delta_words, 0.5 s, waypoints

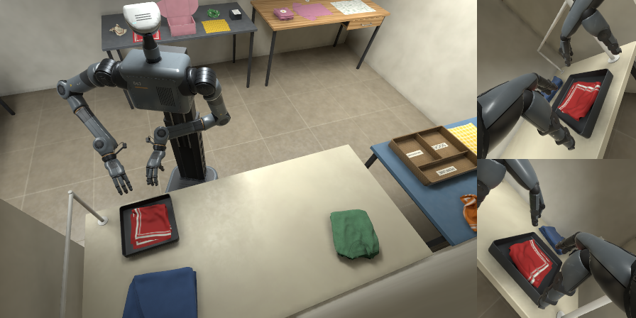R -534 1068 604, 14 93 -33, 54 -35 -77, 96, tips 17 -13 122, 29 106 124, 6 107 125, -18 107 121. L -387 1065 653, 8 93 -35, 26 32 91, 96, tips 17 13 122, 29 -105 124, 6 -107 125, -18 -107 121. Base. Camera 1252, 3 81 59, 100 -4 0

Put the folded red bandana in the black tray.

R up 3 away 5 tipnear 1t500500500i500500500m500500500r500499500 L up 2 away 5 tipnear 1t500500500i500500500m500500500r500500500 B400500499
